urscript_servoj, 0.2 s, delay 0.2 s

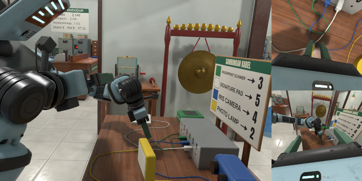R joints 75 29 -6 121 -80 71 -38, 475 -116 332, 19 98 -7, 93 -16 33, 110. L joints 101 33 -63 100 -128 101 71, 606 194 81, 36 11 -93, 28 -96 0, 25. Torso joints 312. Camera 661 -599 428, -13 97 -21, 99 15 4
servoj([1.3046, 0.5009, -0.1055, 2.1134, -1.3911, 1.2352, -0.6562]) # right
rq_move(0) # right
servoj([1.7708, 0.5828, -1.0908, 1.7438, -2.2305, 1.7610, 1.2349]) # left
rq_move(198) # left
set_torso([0.312])

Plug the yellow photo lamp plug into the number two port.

servoj([1.6982, 0.6100, -1.1073, 1.9069, -2.2555, 1.8102, 1.3767]) # left
